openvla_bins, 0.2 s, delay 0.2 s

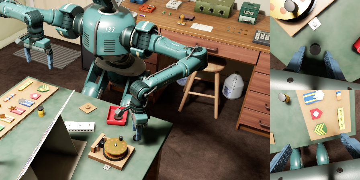R -426 -123 1440, -5 82 57, -90 -28 33, 110. L 7 173 1303, -6 82 57, -25 -56 79, 45. Base. Camera 1707, 5 -82 -57

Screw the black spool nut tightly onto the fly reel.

128 128 128 128 128 128 255 128 132 131 128 128 128 104 128 128 128
